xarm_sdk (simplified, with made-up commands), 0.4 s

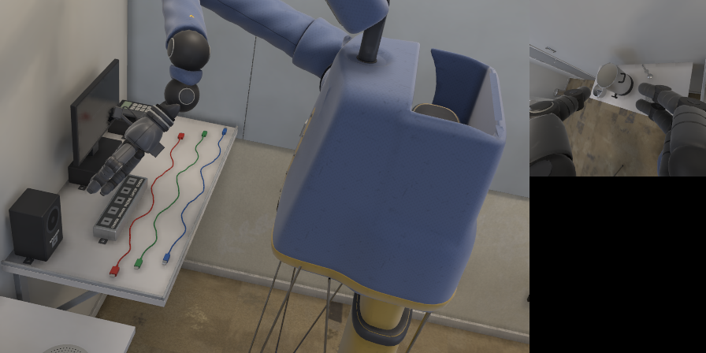R 539 261 483, 43 64 -63, 28 -76 -58, 77, tips 0 -57 177, 15 42 173, -15 42 173. Base. Camera 25 1228 1289, 14 -81 -57, -96 -25 13
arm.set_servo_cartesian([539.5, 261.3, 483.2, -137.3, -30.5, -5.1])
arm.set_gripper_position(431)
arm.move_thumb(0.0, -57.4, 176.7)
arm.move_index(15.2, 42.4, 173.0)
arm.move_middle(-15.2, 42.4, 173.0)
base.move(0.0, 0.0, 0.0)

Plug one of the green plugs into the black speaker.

arm.set_servo_cartesian([570.1, 221.5, 391.3, -139.2, -16.2, -17.0])
arm.set_gripper_position(250)
arm.move_thumb(0.0, -39.2, 163.5)
arm.move_index(15.2, 26.0, 160.4)
arm.move_middle(-15.2, 26.0, 160.4)
base.move(0.0, 0.2, 0.0)
